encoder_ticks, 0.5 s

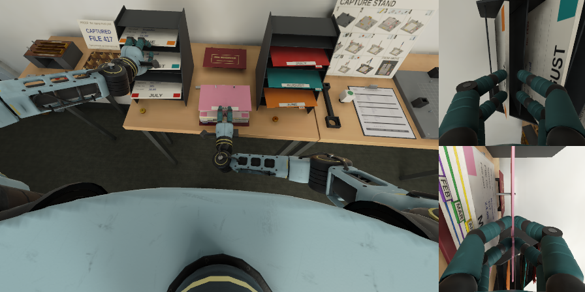R joints 34 16 -94 88 -57 -81 106, 494 7 91, 100 3 -2, 1 1 100, 0, tips 19 -5 131, 19 8 130, -19 8 130, -19 -5 130. L joints 84 67 -108 106 -11 -39 105, 643 314 228, 96 -1 -28, -28 0 -96, 13, tips 18 15 131, 19 -15 131, -19 -14 131, -19 15 131. Torso joints 699. Base. Head 4 67. Camera 111 5 615, 39 2 -92, 6 -100 0
2439,2226,983,3053,1401,1123,3255,0,19,-5,131,19,8,130,-19,8,130,-19,-5,130,3009,2815,818,3258,1928,1610,3244,13,18,15,131,19,-15,131,-19,-14,131,-19,15,131,699,0,0,2048,2089,2808

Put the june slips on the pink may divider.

2436,2237,1012,3092,1481,1146,3203,0,19,9,124,19,-19,112,-19,-17,115,-19,16,118,3005,2756,833,3170,1951,1642,3239,13,18,15,131,19,-14,131,-19,-15,131,-19,15,131,699,0,0,2048,2089,2808
